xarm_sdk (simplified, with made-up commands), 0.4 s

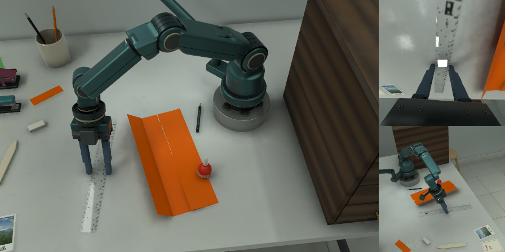R 369 -151 14, 25 19 -95, -61 79 0, 35. Camera 618 336 799, -48 -40 -78, -63 78 -1
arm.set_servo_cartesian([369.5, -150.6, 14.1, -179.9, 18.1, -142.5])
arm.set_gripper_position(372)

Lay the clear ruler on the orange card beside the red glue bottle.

arm.set_servo_cartesian([364.7, -146.4, 40.0, -180.0, 18.2, -141.5])
arm.set_gripper_position(282)
